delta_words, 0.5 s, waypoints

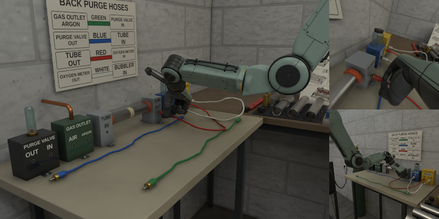R 12 315 1099, -31 93 21, 55 0 83, 0, tips 22 45 129, 25 64 131, 8 53 89, -13 49 79. Base. Camera 1207, 0 25 97, 100 1 0

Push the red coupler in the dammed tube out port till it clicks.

R left 1 away 1t501511495i503489493m500500492r500500493 B500500500
